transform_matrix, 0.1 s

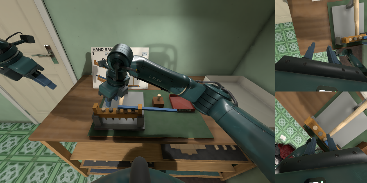R 424 114 1000, 16 30 -94, 87 -49 -1, 36. L 435 355 1075, 32 -12 -94, -37 -93 0, 40. Base. Head 1 39. Camera 115 2 1302, 78 1 -63, 2 -100 0
right matrix: 0.461 0.873 0.159 0.424 0.821 -0.488 0.296 0.114 0.336 -0.005 -0.942 1.000; gripper: 0.036
left matrix: 0.874 -0.371 0.316 0.435 -0.350 -0.929 -0.122 0.355 0.338 -0.004 -0.941 1.075; gripper: 0.040
base: 0.000 0.000 0.000
head: 0.017 0.679

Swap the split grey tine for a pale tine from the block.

right matrix: 0.472 0.865 0.169 0.424 0.813 -0.501 0.297 0.125 0.342 -0.003 -0.940 1.000
left matrix: 0.873 -0.371 0.316 0.435 -0.350 -0.929 -0.123 0.355 0.339 -0.003 -0.941 1.075
